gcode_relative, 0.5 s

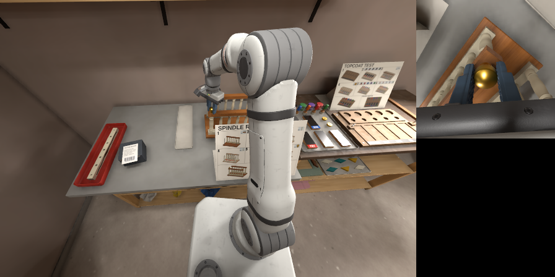R 576 181 219, 0 0 -100, 62 78 0, 26. Base. Camera -1 156 706, 62 5 -79, 8 -100 0

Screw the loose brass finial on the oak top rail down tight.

G91 G1 X0.0 Y0.0 Z0.0 A0.0 B0.0 C-56.1 S0.4
